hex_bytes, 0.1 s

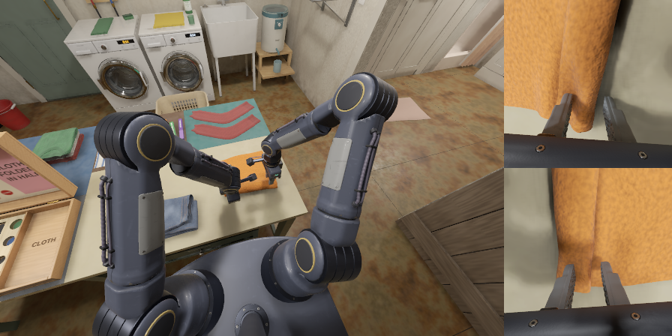R 79 703 420, 2 100 -5, -28 5 96, 30. L -89 715 357, -8 96 27, 27 28 -92, 37. Base. Head -16 56. Camera 1556, 0 83 56, 100 0 0

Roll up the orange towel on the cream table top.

8007FC7DA7C97F0801AE0800800800800800800AAA800800800800800
